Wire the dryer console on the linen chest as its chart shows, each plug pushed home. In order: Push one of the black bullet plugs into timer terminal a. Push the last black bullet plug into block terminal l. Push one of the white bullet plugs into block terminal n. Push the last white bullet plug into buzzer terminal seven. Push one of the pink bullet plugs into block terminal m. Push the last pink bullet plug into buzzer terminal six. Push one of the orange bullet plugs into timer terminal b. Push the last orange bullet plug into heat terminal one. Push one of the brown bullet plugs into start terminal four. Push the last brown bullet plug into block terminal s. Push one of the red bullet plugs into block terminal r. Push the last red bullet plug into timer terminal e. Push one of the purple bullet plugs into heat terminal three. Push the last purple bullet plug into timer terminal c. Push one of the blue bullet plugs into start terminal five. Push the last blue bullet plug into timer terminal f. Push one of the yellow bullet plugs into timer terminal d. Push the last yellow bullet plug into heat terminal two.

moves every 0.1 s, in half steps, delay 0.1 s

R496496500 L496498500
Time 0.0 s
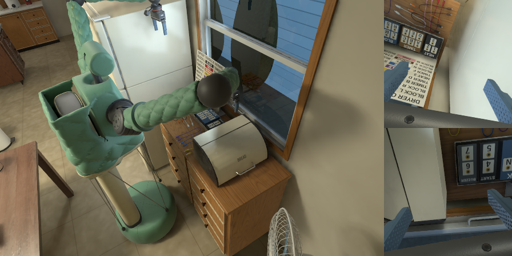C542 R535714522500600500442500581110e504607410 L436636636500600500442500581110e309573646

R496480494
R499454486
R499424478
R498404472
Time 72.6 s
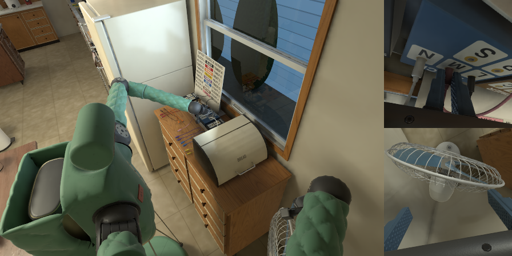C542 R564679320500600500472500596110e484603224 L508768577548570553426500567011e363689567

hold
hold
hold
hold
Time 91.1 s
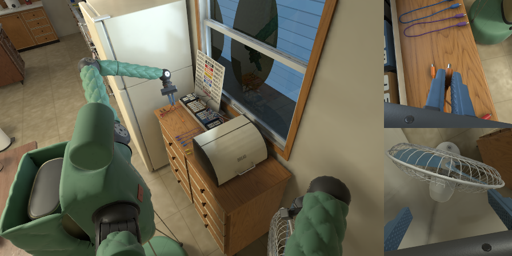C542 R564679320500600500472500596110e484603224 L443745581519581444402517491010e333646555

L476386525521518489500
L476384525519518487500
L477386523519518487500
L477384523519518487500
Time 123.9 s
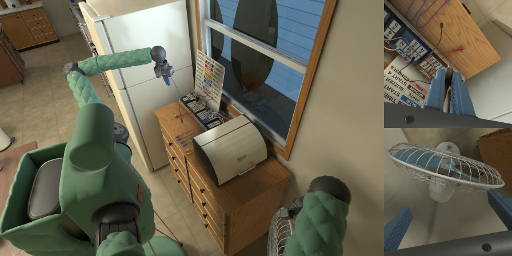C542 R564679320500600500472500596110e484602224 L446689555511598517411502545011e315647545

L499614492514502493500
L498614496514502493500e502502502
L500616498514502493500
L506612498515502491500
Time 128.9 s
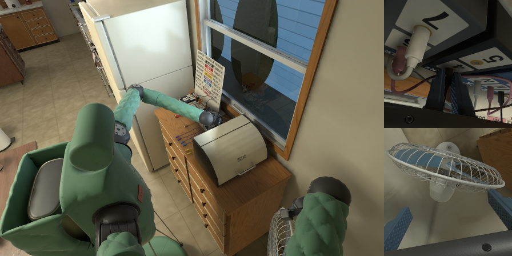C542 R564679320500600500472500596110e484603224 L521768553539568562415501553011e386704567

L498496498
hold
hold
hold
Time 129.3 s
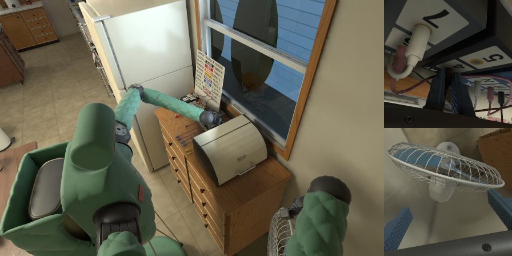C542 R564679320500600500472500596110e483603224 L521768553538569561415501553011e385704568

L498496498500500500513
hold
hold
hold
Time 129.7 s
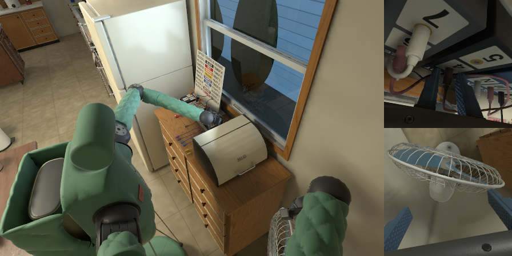C542 R564679320500600500472500596110e483603224 L521768553538569561415501553024e385703568

hold
hold
L491478487
L484460475500502500500
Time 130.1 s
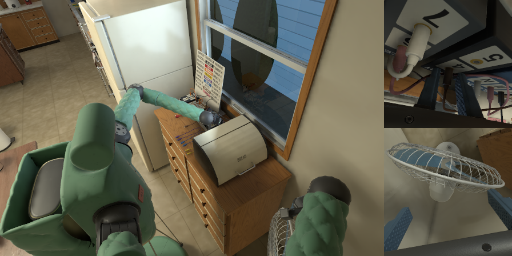C542 R564679320500600500472500596110e483603224 L521767553538569561415501553024e385703568

L478446471495508510500
L476440472489514519500
L475436480484520527500
L471438490484522531500
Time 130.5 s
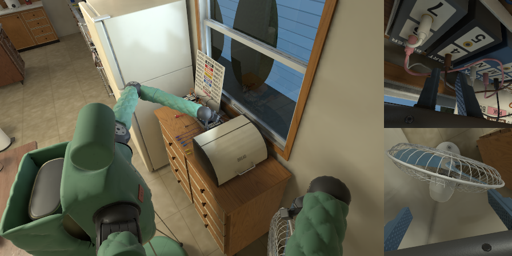C542 R564679320500600500472500596110e483603224 L516757547536576555419496559024e382699568

L464444500484522531500
L457452507484522529500
L447466513484522529500
L439478516484522531500
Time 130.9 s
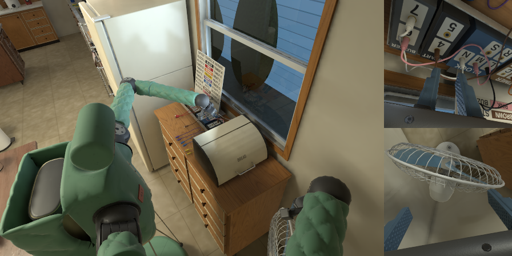C542 R564679320500600500472500596110e483603224 L509747548526587541431487572024e377691569

L435490516482524531500
L437500516482522531500
L437510516484522531500
L439514516484522531500
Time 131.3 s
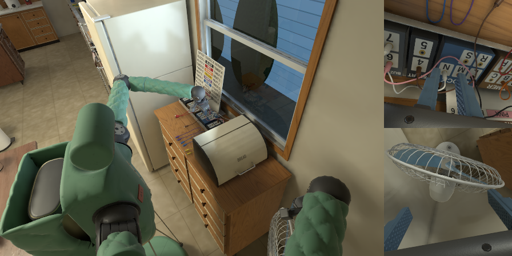C542 R564679320500600500472500596110e483603224 L496746552512596526447483583024e368685568

L439518514484522531500
L441520514484522529500
L441522512484522529500
L441524514484522531500
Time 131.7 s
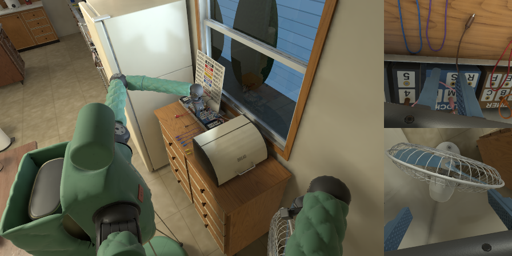C542 R564679320500600500472500596110e483603224 L485750555496599516463484592024e363682568

L443528514484522531500
L447532513484522531500
L449538511484522531500
L457540509486522529500
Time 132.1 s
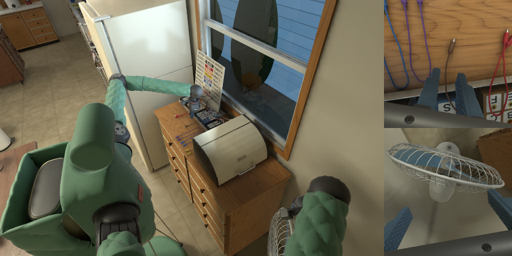C542 R564679320500600500472500596110e483603224 L473757559474596506484490598024e362682568

L463548508486522529500
L474550504486520529500
L484546499489514521500
L490538497495508512500e532522502
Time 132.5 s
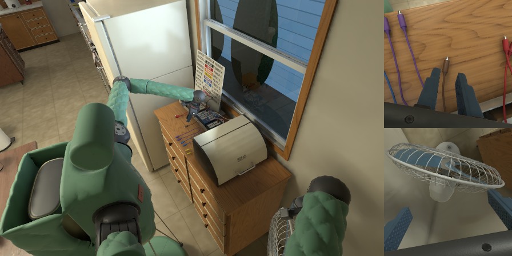C542 R564679320500600500472500596110e483603224 L466768560456590501500499600024e367687568

L494520498
hold
hold
hold
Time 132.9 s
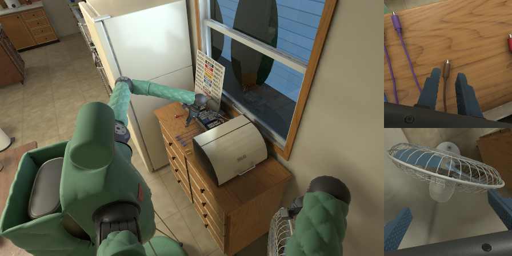C542 R564679320500600500472500596110e484602224 L465772560453588501502500600024e369689568

hold
hold
L500496498
L500496498
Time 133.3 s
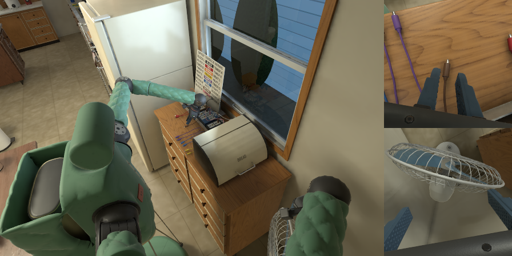C542 R564679320500600500472500596110e484602224 L465772560453588501502500600024e369689568

L500496498
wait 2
L494510498500498504500
L490524497500496506500
L488534497499494508500
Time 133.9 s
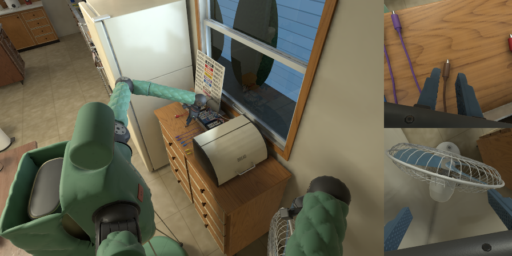C542 R564679320500600500472500596110e484602224 L465774560452588501501500600024e370689568

L488532497500494506500
L490526495
L492516498
L494506498
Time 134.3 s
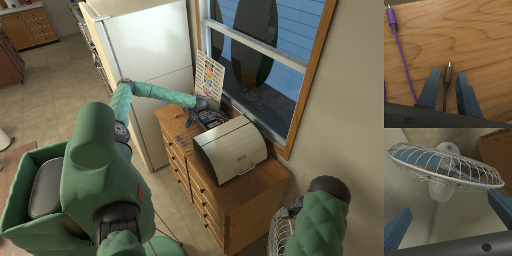C542 R564679320500600500472500596110e484602224 L463780560449586499498500600024e371692568

hold
hold
L500496498500500500476
hold
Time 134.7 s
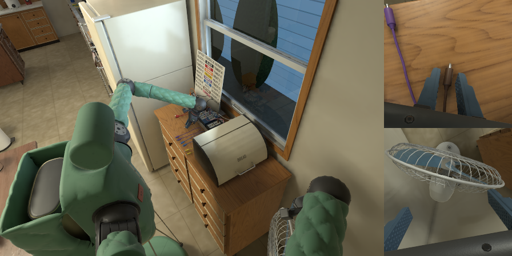C542 R564679320500600500472500596110e484602224 L463781560449586499498500600024e371692568

hold
hold
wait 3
L498474498502498494500
L498452498503498486500
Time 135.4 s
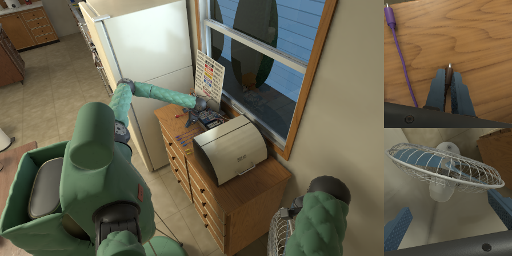C542 R564679320500600500472500596110e484602224 L463781560449586499498500600010e371692568

L498436498504496474500
L498432498504496466500
L500428498505494460500
L502430498505494460500
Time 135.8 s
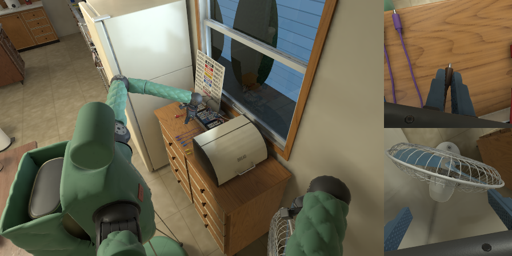C542 R564679320500600500472500596110e483602224 L463770560463593500496498600010e362683567

L510434501505494460500e437454486
L520434505505494458500
L533440510505496458500
L541448513505496458500
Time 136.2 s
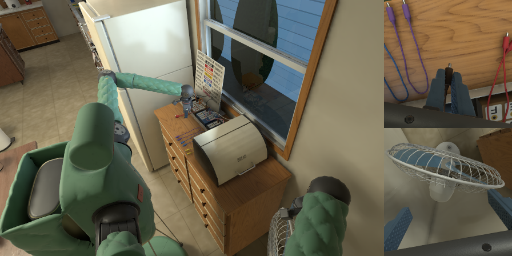C542 R564679320500600500472500596110e484603224 L465757561491600502491497600010e347671564

L551460515505494458500
L557472516505494460500
L561482516505496460500
L565490518507496458500
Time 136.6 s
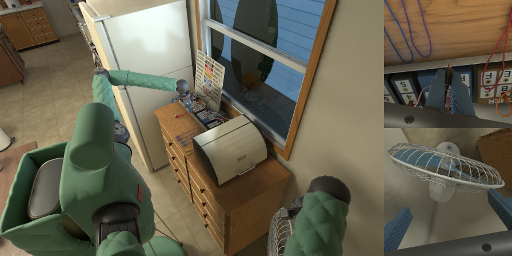C542 R564679320500600500472500596110e484603224 L475749564519598506486497599010e341667562

L565496518507494458500
L565504518507494458500
L559518518507494458500
L553534515505494458500
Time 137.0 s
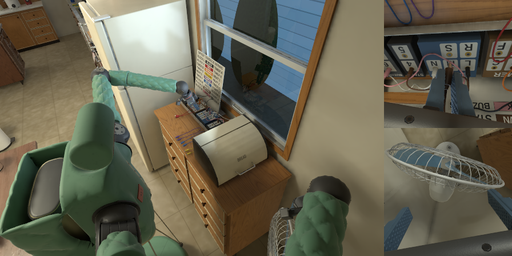C542 R564679320500600500472500596110e484603224 L489748568545588511482497598010e341667562

L537546510505494460500
L520554503504496466500
L506550498503498478500
L500540496
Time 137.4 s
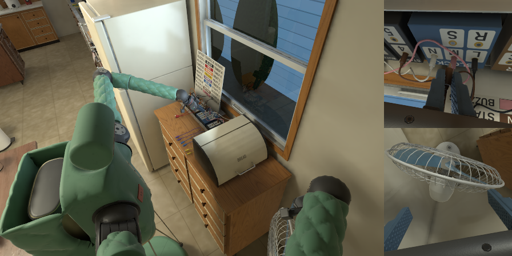C542 R564679320500600500472500596110e484603224 L497757571567573515478500597010e343669562

L498524496
L498510496
L498502498
hold
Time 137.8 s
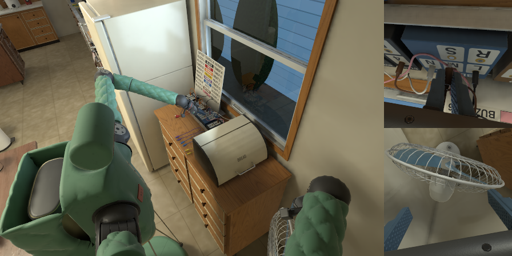C542 R564679320500600500472500596110e484603224 L498763571570570516477500597010e345671563

hold
hold
L498500498502500502500
L498506498
L498508498
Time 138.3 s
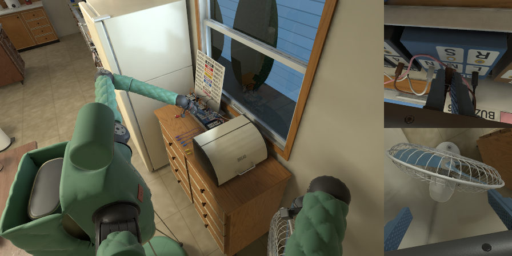C542 R564679320500600500472500596110e484603224 L497764571569570516477500597010e345671563

L498508498
L498506498
L498508498
L498510498
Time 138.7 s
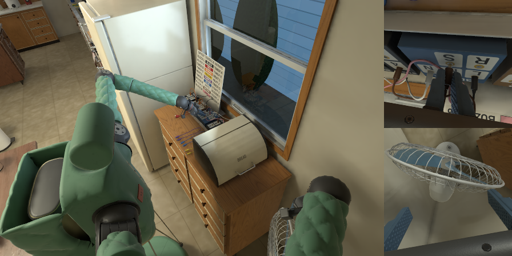C542 R564679320500600500472500596110e484603224 L497766571569570516477500597010e345672563

L498514498500500502500
L498516498
L498520498
hold
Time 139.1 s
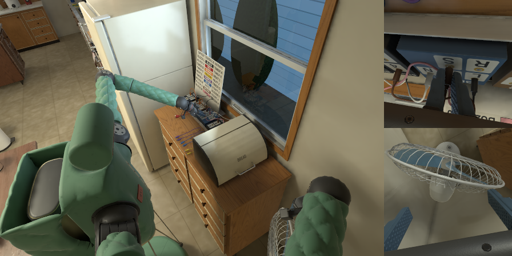C542 R564679320500600500472500596110e484602224 L497767571570570516478499597010e346672564

hold
L498504498
L498496498
hold
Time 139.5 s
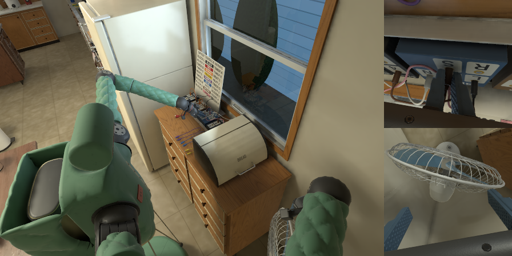C542 R564679320500600500472500596110e484602224 L498768571569570516478499597011e346672564

hold
hold
hold
L498494498500500500513
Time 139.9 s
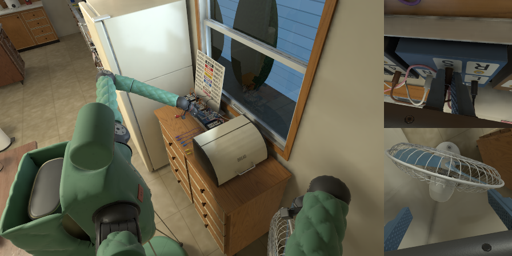C542 R564679320500600500472500596110e484603224 L498768571569571516478500597011e346672564

hold
hold
hold
hold
hold
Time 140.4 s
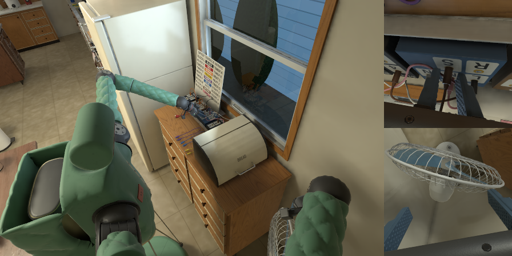C542 R564679320500600500472500596110e484603224 L497767571569571516478500597024e346672564

hold
L498498496
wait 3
L486478493
L474460492500500502500e476488493
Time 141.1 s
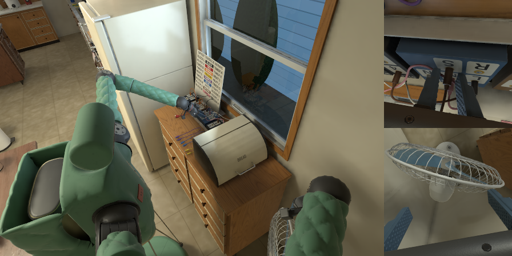C542 R564679320500600500472500596110e484603224 L497767571569571516478500597024e346672564

L464444492499498512500
L464438492495500522500
L464438496492500532500
L468438500492500536500
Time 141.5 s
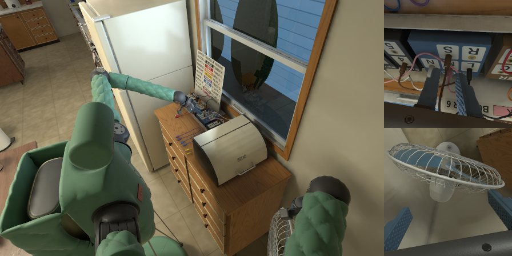C542 R564679320500600500472500596110e484602224 L490757570561578515477499597024e340667561

L463440508492500538500
L457448517490500537500
L446464523490500537500
L440480526490500539500
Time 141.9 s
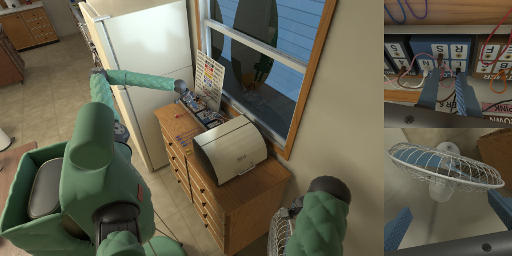C542 R564679320500600500472500596110e484602224 L483746573539592509477500597024e338665560

L436496528492500540500
L438508530492500540500
L440518530492500540500
L442522528492500540500
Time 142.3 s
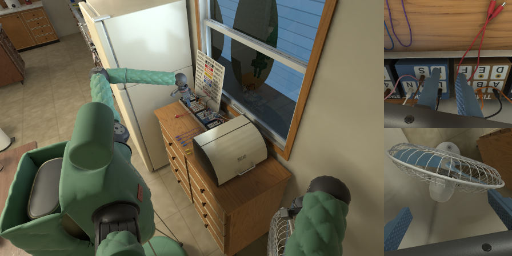C542 R564679320500600500472500596110e484602224 L470746579513599503477500597024e340665561

L444526527492500538500
L444530527492498538500
L444534525492498540500
L446536523492500540500
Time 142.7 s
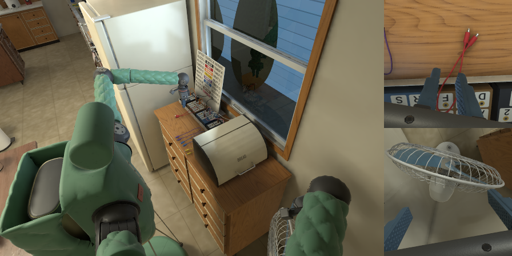C542 R564679320500600500472500596110e484602224 L459752585487599497477500597024e344668563

L453542519492500538500
L457548517492500538500
L467552510494500538500
L476554504494500536500
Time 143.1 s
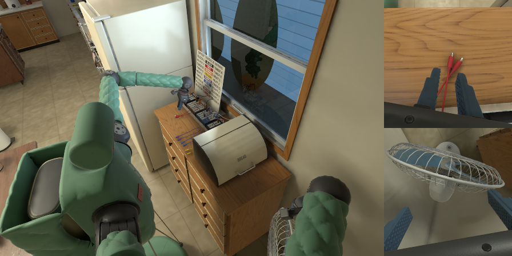C542 R564679320500600500472500596110e484602224 L450762589461592490477501597024e352674565

L484546499497500524500
L490536497497500512500
L494516498
hold
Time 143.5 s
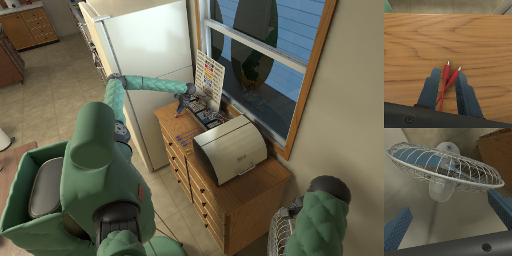C542 R564679320500600500472500596110e484602224 L447771589448585487477500597024e359681567

L498496498
hold
hold
hold
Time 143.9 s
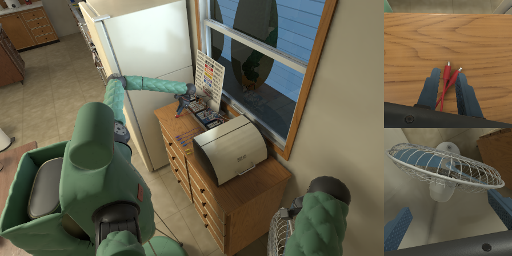C542 R564679320500600500472500596110e484602224 L447772589448585488477500597024e360682567

L496506496512500507495
L492512494521498513500
L491518491525498518500
L490516493525498518500
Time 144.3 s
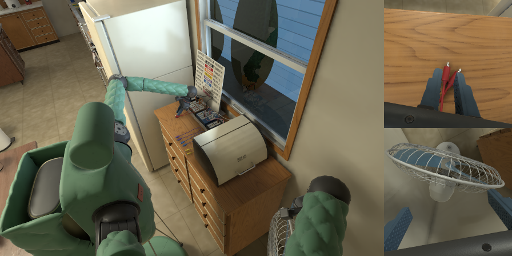C542 R564679320500600500472500596110e484602224 L446774589443582495476490597019e361683567

L490518495525500518500
L492514496523500515500
L494514496515500509500
L496514496
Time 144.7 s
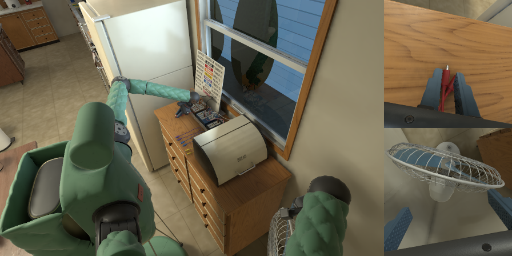C542 R564679320500600500472500596110e484602224 L445778588434575507478472593019e364687568

L498508494
L501502488
L501496488
L501496486
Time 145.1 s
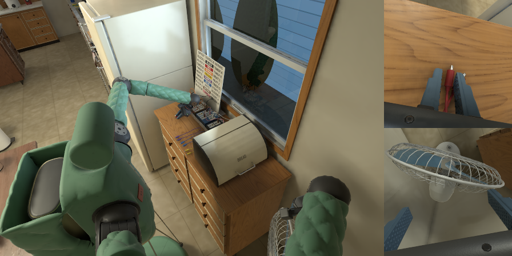C542 R564679320500600500472500596110e484602224 L445780587434575508478470593019e365688568

L503496486
L503498484
L501496490
L498496498496500500500
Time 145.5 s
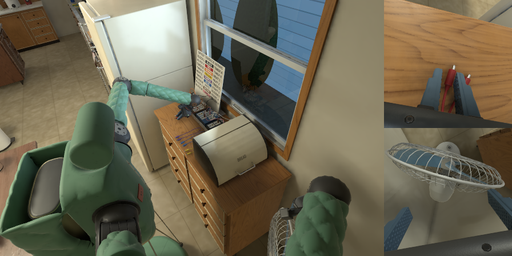C542 R564679320500600500472500596110e484602224 L445780585434575508478470593019e366689568

L498498502484500497500
L498502500470500494500
L498504500462500492500
L498504500463500490500
